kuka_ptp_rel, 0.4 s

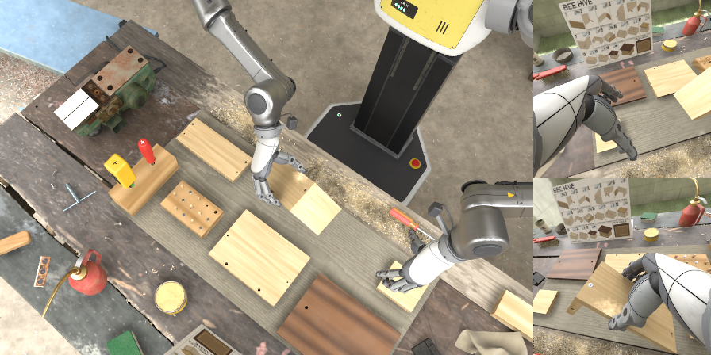R joints 62 53 -84 118 36 -43 124, 599 -28 977, -15 67 -73, 95 -11 -31, 83, tips 10 1 134, 25 100 136, 7 101 135, -11 101 131. L joints 55 77 -67 119 71 -51 74, 598 272 1015, -25 -40 -88, -95 -7 31, 103, tips 9 8 133, 25 -111 135, 7 -111 135, -11 -111 131. Torso joints 810. Base. Camera 999 182 2055, -33 -23 -92, -61 79 2

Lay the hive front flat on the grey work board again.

R: PTP_REL {A1 1.24, A2 1.81, A3 3.23, A4 0.63, A5 13.44, A6 2.70, A7 4.85}
R: GRIP(67.7)
L: PTP_REL {A1 -0.21, A2 0.30, A3 2.68, A4 -0.95, A5 12.05, A6 0.30, A7 6.49}
